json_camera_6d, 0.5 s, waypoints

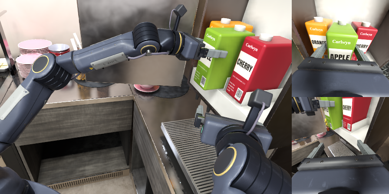R 188 46 449, 26 -25 93, 95 23 -20, 110. L 210 -154 600, 93 1 36, 29 55 -78, 92. Camera 688, 8 -83 -56
{"right": {"position": [0.188, 0.046, 0.449], "rotation": [0.158, -0.940, -0.301, 0.953, 0.225, -0.202], "gripper": 0.110}, "left": {"position": [0.210, -0.154, 0.600], "rotation": [0.209, -0.832, -0.514, 0.292, 0.555, -0.779], "gripper": 0.092}}

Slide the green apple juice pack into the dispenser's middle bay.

{"right": {"position": [0.188, 0.046, 0.449], "rotation": [0.158, -0.940, -0.301, 0.953, 0.225, -0.203], "gripper": 0.110}, "left": {"position": [0.160, -0.123, 0.603], "rotation": [0.209, -0.827, -0.522, 0.289, 0.562, -0.775], "gripper": 0.052}}
